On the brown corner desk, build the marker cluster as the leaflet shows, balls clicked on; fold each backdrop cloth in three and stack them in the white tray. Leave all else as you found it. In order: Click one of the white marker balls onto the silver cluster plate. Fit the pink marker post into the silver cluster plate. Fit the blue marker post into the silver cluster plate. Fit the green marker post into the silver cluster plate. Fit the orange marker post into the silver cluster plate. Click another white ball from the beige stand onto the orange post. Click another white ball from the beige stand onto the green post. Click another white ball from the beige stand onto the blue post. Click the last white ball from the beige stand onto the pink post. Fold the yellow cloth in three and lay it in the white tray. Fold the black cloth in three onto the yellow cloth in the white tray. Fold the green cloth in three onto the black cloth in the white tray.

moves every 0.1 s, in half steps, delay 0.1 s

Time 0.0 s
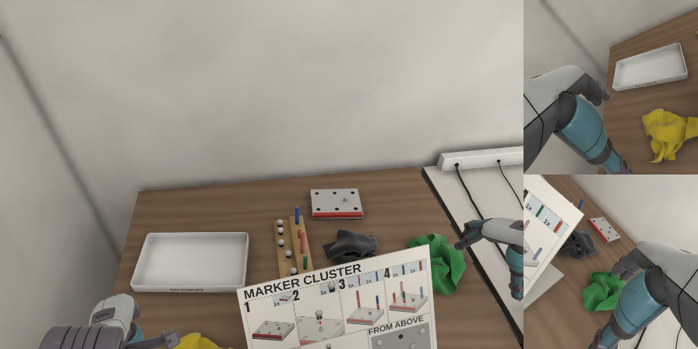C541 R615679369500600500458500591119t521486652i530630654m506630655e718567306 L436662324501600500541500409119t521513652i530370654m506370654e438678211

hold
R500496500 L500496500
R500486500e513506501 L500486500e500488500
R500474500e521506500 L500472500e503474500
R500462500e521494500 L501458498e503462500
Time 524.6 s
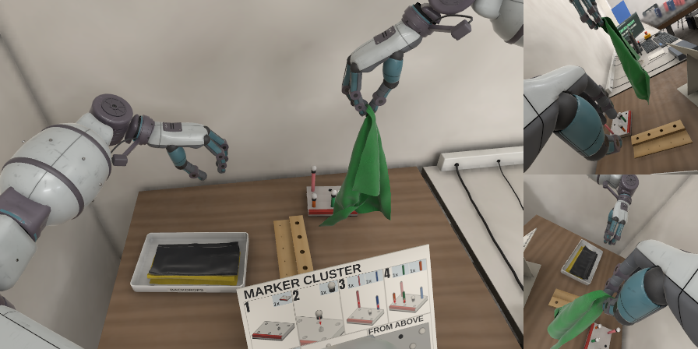C541 R552604422500600500401500511000t522551652i531569654m506567653e680567377 L463642421533594508409534477028t521466653i530418654m505418655e401599305

hold
hold
hold
hold
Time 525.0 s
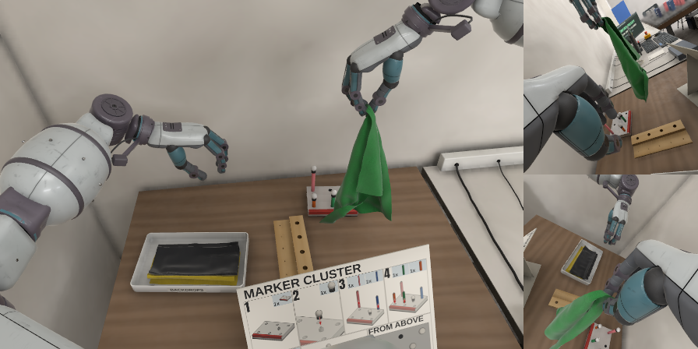C541 R552604422500600500401500511000t522551652i531569654m506567653e680567377 L463642421533594508409534477028t521466653i530418654m505418655e401599305

hold
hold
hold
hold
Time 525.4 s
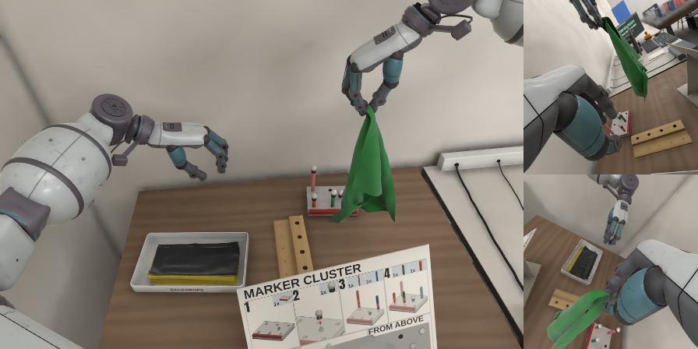C541 R552604422500600500401500511000t522551652i531569654m506567653e680567377 L463642421533594508409534477028t521466653i530418654m505418655e401599305

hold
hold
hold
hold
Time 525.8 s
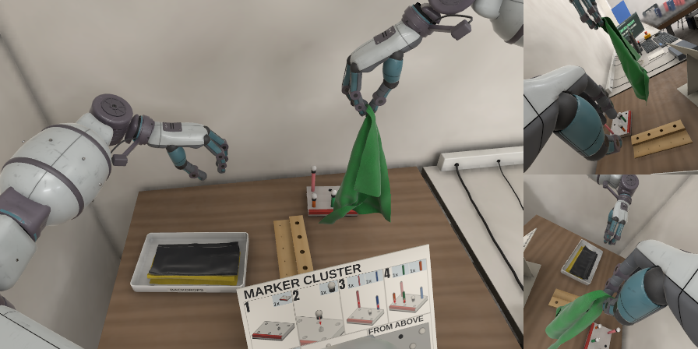C541 R552604422500600500401500511000t522551652i531569654m506567653e680567377 L463642421533594508409534477028t521466653i530418654m505418655e401599305

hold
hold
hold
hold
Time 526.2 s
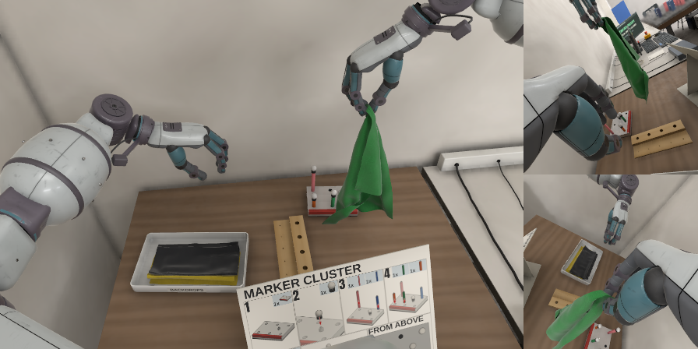C541 R552604422500600500401500511000t522551652i531569654m506567653e680567377 L463642421533594508409534477028t521466653i530418654m505418655e401599305

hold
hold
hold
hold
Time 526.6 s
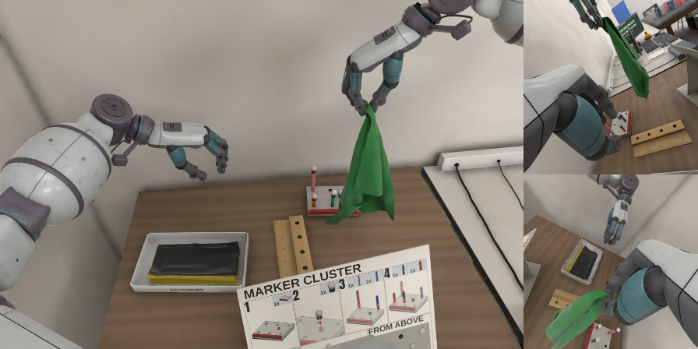C541 R552604422500600500401500511000t522551652i531569654m506567653e680567377 L463642421533594508409534477028t521466653i530418654m505418655e401599305

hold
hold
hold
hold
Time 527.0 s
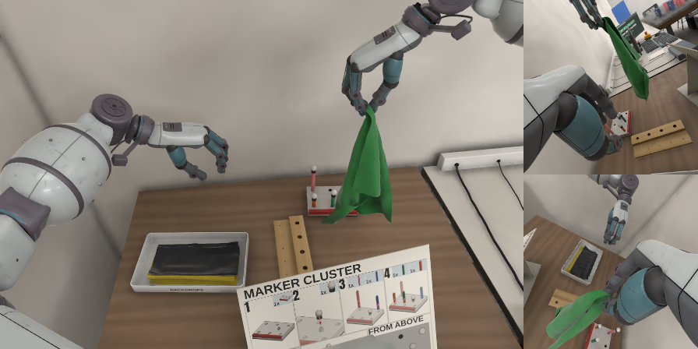C541 R552604422500600500401500511000t522551652i531569654m506567653e680567377 L463642421533594508409534477028t521466653i530418654m505418655e401599305

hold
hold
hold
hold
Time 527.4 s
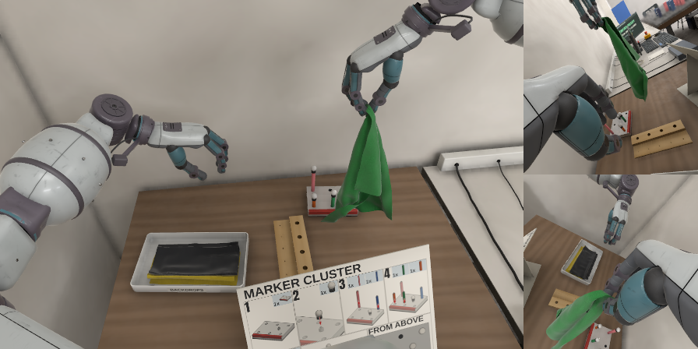C541 R552604422500600500401500511000t522551652i531569654m506567653e680567377 L463642421533594508409534477028t521466653i530418654m505418655e401599305

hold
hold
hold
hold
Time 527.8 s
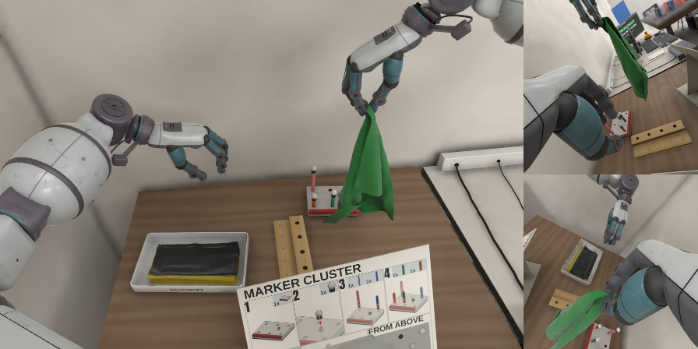C541 R552604422500600500401500511000t522551652i531569654m506567653e680567377 L463642421533594508409534477028t521466653i530418654m505418655e401599305

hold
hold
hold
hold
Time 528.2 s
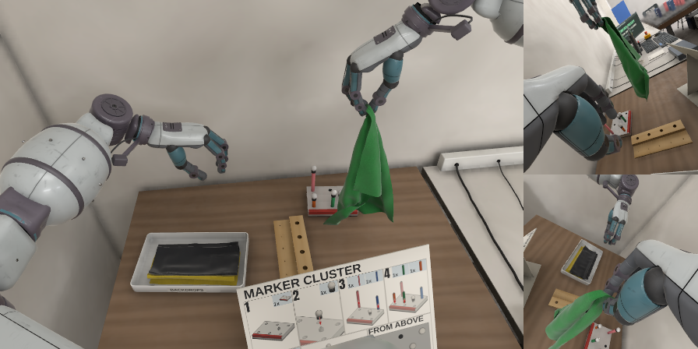C541 R552604422500600500401500511000t522551652i531569654m506567653e680567377 L463642421533594508409534477028t521466653i530418654m505418655e401599305

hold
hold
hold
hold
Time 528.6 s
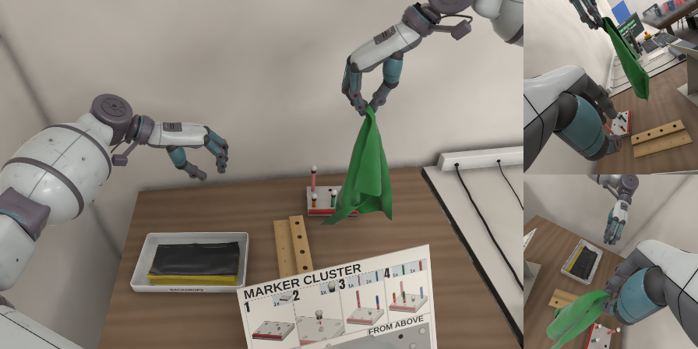C541 R552604422500600500401500511000t522551652i531569654m506567653e680567377 L463642421533594508409534477028t521466653i530418654m505418655e401599305

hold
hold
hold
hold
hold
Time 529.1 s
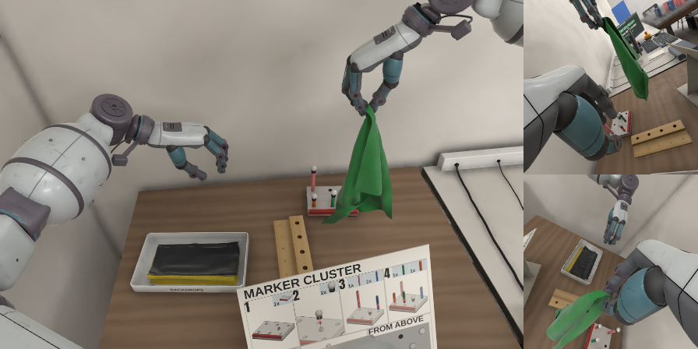C541 R552604422500600500401500511000t522551652i531569654m506567653e680567377 L463642421533594508409534477028t521466653i530418654m505418655e401599305

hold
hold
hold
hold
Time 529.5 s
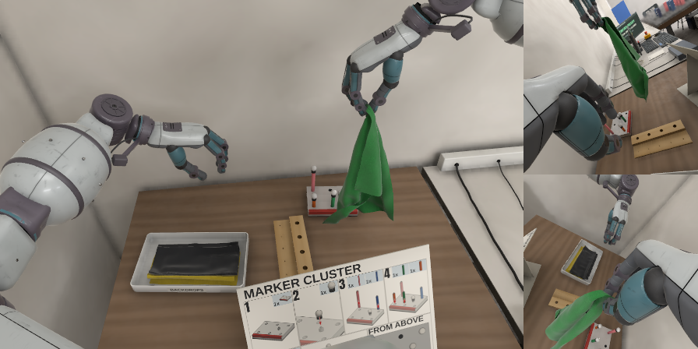C541 R552604422500600500401500511000t522551652i531569654m506567653e680567377 L463642421533594508409534477028t521466653i530418654m505418655e401599305

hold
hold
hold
R500498500500502500500 L507496500495498497500
R500498500500504500500 L514492499490496494500
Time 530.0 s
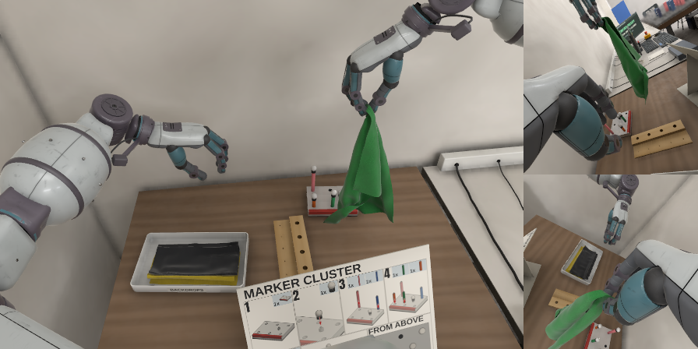C541 R552604422500600500401500511000t522551652i531569654m506567653e680567377 L463642421533594508409534477028t521466653i530418654m505418655e401599305

R499496502500506500500 L523486500482492492500
R501496503500508500500 L530484501477488489500e505490515
R501496503500508500500 L532482500473486487500
R502496501500508500500 L532482500473488487500
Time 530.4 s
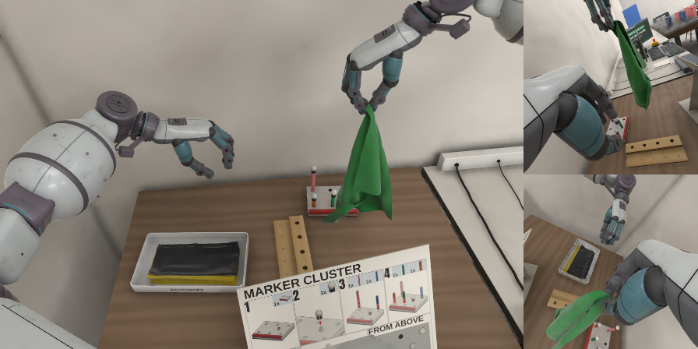C541 R552604422500600500401500516000t522551652i531569654m506567653e680566376 L469639420539592497413536466028t521466653i530418654m505418655e402598307

R500496500500508500500 L532482500473488487500
R499494502500508500500 L532482500473488487500
R499494502500508500500 L531484499473486487500
R499494502500508500500 L531484499474486485500
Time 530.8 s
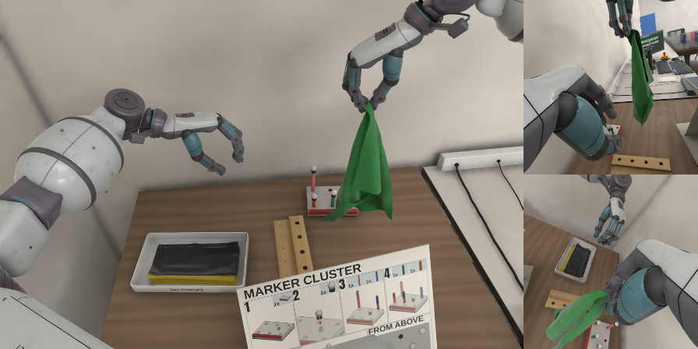C541 R552603422500600499402500520000t522551652i531569654m506567653e680565376 L475636420547587485419536454028t521466653i530418654m505418655e403598310

R499494502502508501500 L531484499474488485500
R499494502502508501500 L533484499473488487500
R502494501500508500500 L533484499473486487500e504514505
R502496501500508500500 L532484498473486487500e504526500
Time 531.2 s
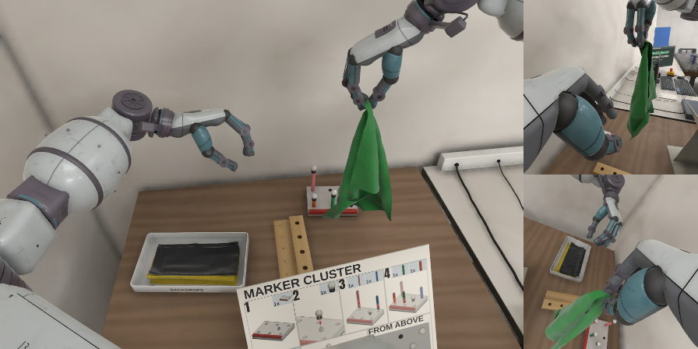C541 R551602423500600500403500526000t522551652i531569654m506567653e681564376 L482632419557577473427533440028t521466653i530418654m505418655e404598311

R499496502500508500500 L532484498473488487500e505532499
R499496502501508498500 L531484499476488486500e503522499
R499494502501508498500 L532486498476486486500e503522499
R499494502500508500500 L533486499473486487500e503524495
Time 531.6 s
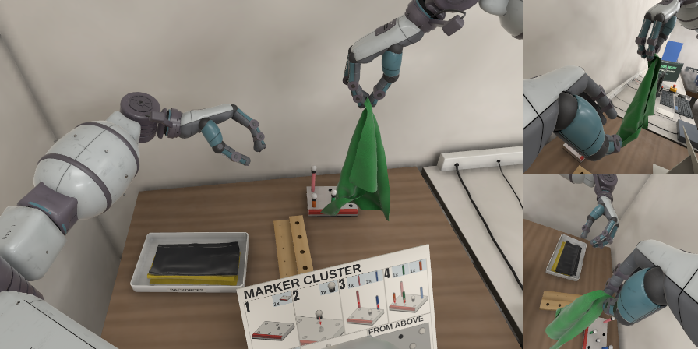C541 R552601423500600500405500532000t522551652i531569654m506567653e681563375 L490628418568564465437526427028t521466653i530418654m505418655e405603311

R499492502500508500500 L536484498473488487500e504522498
R502496501500508500500 L537486496474488485500e504522498
R502496501500508500500 L540488496475486483500e503532490
R501494503500508500500 L540488496478484482500e504542486
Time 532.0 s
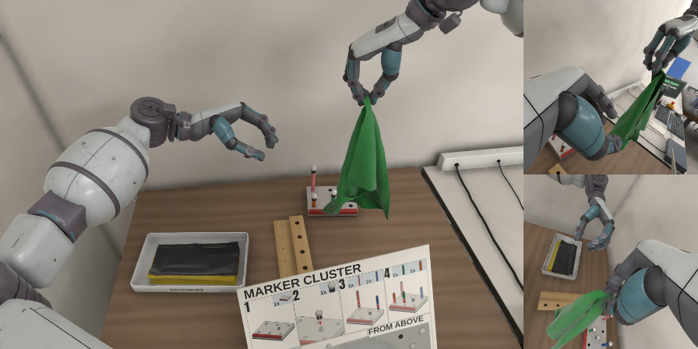C541 R552600423500600500407500538000t522551652i531569654m506567653e681562375 L497624417577550460446516417028t521466653i530418654m505418655e406608311

R499496502500508500500 L542490495482484480500e506550482
R499496502500508500500 L544492496483484478500e507554481
R500494500502508501500 L547490495484482476500e508554479
R500496500500508500500 L550492494484482476500e509556477
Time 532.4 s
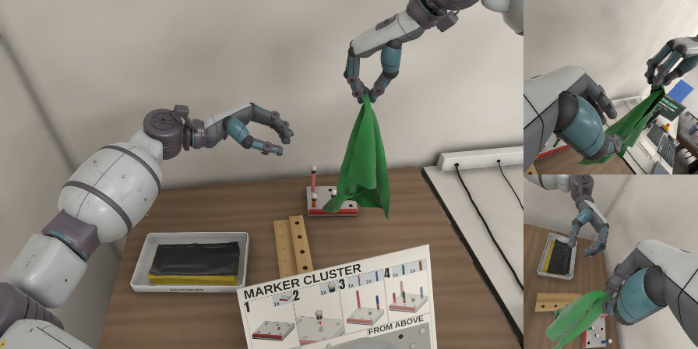C541 R551599424500600500409500542000t522551652i531569654m506567653e681561375 L506621417586535463457512411028t521466653i530418654m505418655e407617308

R502494501500508500500 L551490493484482476500e510554478
R499492502500508500500 L552490494484482476500e510546483
R499494502500508500500 L552492494484482476500e510544483
R499496502500508500500 L551492493484484476500e514546485
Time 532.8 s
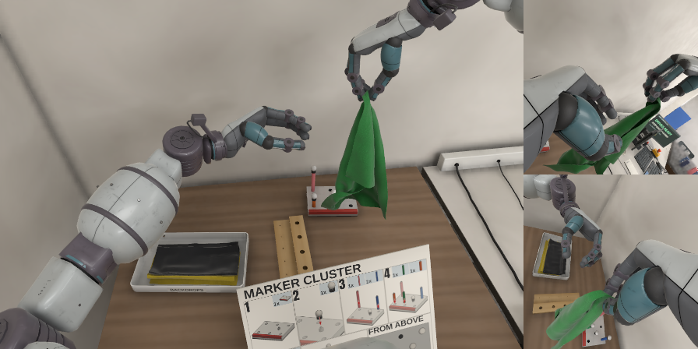C541 R551598424500600500412500548000t522551652i531569654m506567653e681560374 L518618416595514472471506404028t521466653i530418654m505418655e409627304

R501496503500506500500 L542492495488486481500
R502498501500504500500 L530494497492490486500
R500500500 L515498497495494492500
hold
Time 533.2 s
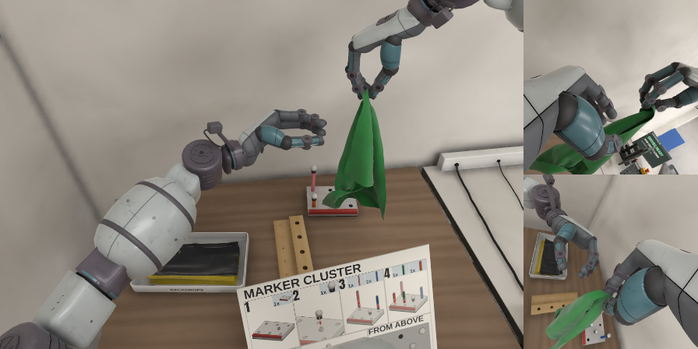C541 R552597424500600500414500552000t522551652i531569654m506567653e681559374 L525616415598501480480501402028t521466653i530418654m505418655e411634302

hold
hold
hold
L504498500
L510498499500498500500
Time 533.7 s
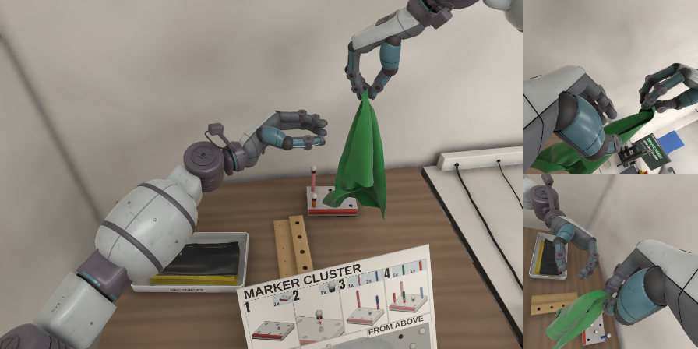C541 R551597424500600500414500552000t522551652i531569654m506567653e681559374 L526616415598500481481500402028t521466653i530418654m505418655e411634301

L515496497500496500500
L517494498500496500500
L519492499500496500500
L519492499500494500500
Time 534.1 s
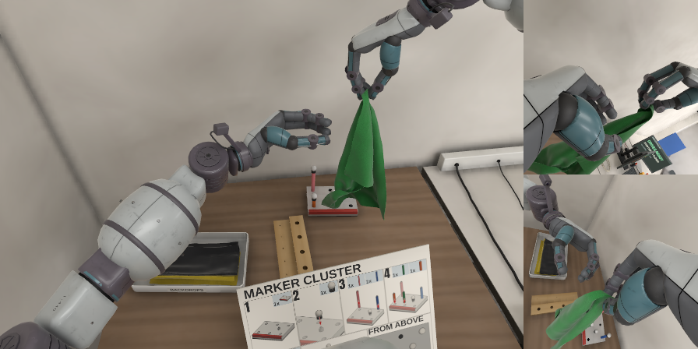C541 R551597424500600500414500552000t522551652i531569654m506567653e681559374 L528615415598500482482500402028t521466653i530418654m505418655e411633302

L520492498500494500500
L520492498500494500500
L520492498
L520492498500496500500
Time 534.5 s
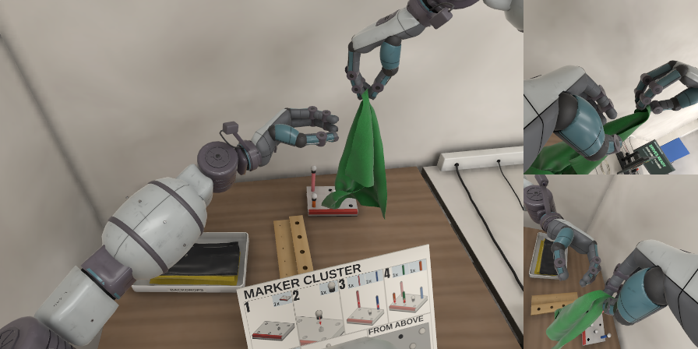C541 R551597424500600500414500552000t522551652i531569654m506567653e681559374 L532613415599500486486500401028t521466653i530418654m505418655e410631303

L520494498500496500500
L519496495500496500500
L518500492
L519498491
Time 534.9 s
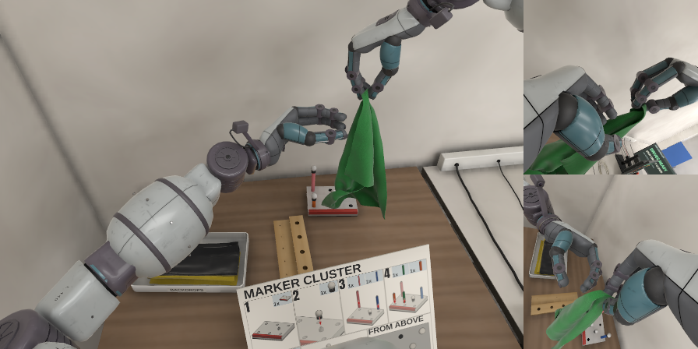C541 R551597424500600500414500552000t522551652i531569654m506567653e681559374 L537612414599500489489500401028t521466653i530418654m505418655e410629304

L519500491
L519500491
L518500490
L518500490
